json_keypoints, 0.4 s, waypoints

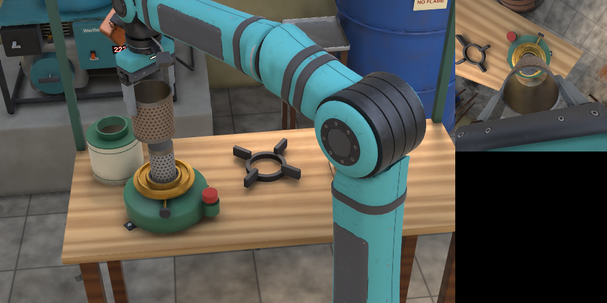R 628 136 1008, 0 1 -100, -29 96 1, 86. Camera -519 509 1799, 71 -34 -62, -45 -89 -4
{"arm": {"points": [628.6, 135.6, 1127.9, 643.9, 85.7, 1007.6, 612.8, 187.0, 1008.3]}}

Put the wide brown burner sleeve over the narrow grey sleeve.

{"arm": {"points": [625.9, 128.2, 1059.2, 639.6, 82.5, 939.1, 611.4, 174.1, 939.3]}}
